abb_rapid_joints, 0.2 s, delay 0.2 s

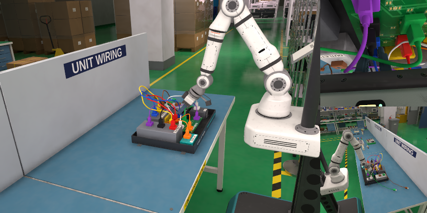R joints -6 27 140 9 -23 -4, 521 37 67, 58 0 -81, -1 100 0, 18. Torso joints 495. Base. Camera 64 1320 636, 38 -85 -37, -92 -40 -4
MoveAbsJ [-6.4,27.5,140.2,9.2,-23.2,-3.7], vmax, fine, tool0;
g_MoveTo 17.7;
Set_torso [494.6];
Set_base [0.0,0.0,0.0];

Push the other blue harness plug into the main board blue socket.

MoveAbsJ [-6.2,27.6,140.1,8.6,-23.2,-3.3], vmax, fine, tool0;
g_MoveTo 29.9;
